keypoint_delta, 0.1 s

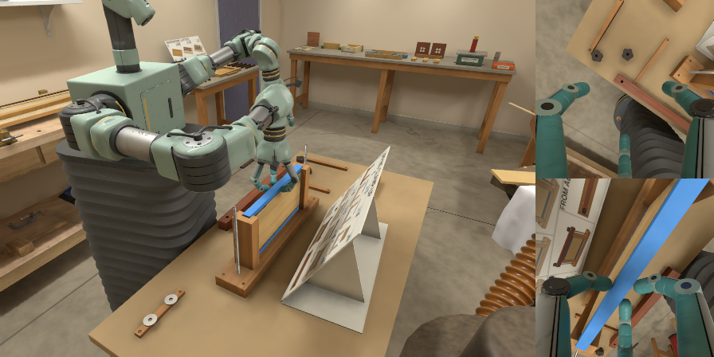R 17 478 773, 1 100 -3, -87 2 50, 30, tips 0 -28 133, 18 11 132, -17 11 132. L 44 419 1160, 20 98 0, 57 -12 -81, 112, tips 0 66 146, 54 -31 146, -55 -32 146. Base. Camera 651, 0 50 87, 100 0 0

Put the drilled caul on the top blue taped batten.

R485463487532494499511503504t500499499i506503500m493503500 L486539449477510520468497469t500494500i489506500m511506500 B500500500
